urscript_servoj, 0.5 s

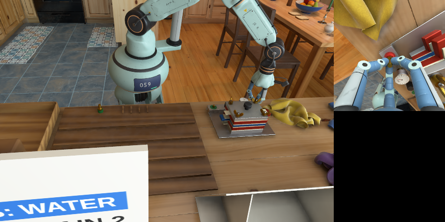R joints -43 47 81 -7 47 125, 408 410 63, 0 1 -100, 21 -98 -1, 4, tips 0 -10 145, 11 6 145, -7 4 145. Torso joints 279. Base. Camera 1040 -329 681, -70 32 -63, 38 92 5
servoj([-0.7590, 0.8166, 1.4126, -0.1168, 0.8188, 2.1891])
rq_move(247)
set_thumb([0.000, -0.010, 0.145])
set_index([0.011, 0.006, 0.145])
set_middle([-0.007, 0.004, 0.145])
set_torso([0.279])
set_base([0.000, 0.000, 0.0000])

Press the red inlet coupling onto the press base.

servoj([-0.7584, 0.8156, 1.4133, -0.1161, 0.8218, 2.1881])
rq_move(249)
set_thumb([0.000, 0.005, 0.137])
set_index([-0.009, -0.005, 0.133])
set_middle([0.012, -0.007, 0.132])
set_base([0.000, 0.000, 0.0004])
